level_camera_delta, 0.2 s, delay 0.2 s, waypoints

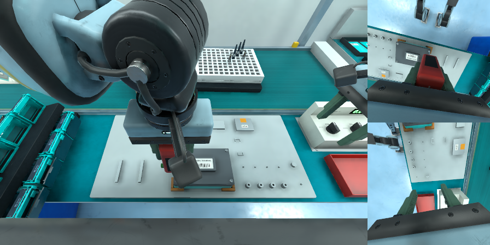R 333 292 198, 0 100 1, -15 -1 99, 60. L -19 279 131, 0 100 -1, -100 0 -1, 42. Base. Head 0 54. Camera 515, 0 81 58, 100 0 0

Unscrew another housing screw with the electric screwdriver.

R500500500500519500500 L560490500500500500491 B500500500
